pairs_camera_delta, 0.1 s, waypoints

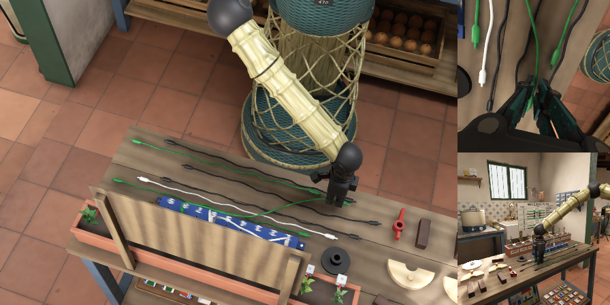R 320 138 1631, 4 54 84, 32 -80 50, 11. Base. Camera 2308, 0 -52 -85

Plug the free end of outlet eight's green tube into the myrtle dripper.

position x=-7 y=-28 z=-39 rotation rx=+0.3 ry=+0.4 rz=+0.1 grip=-11 | base forward=+0 left=+0 turn_left=+0.0
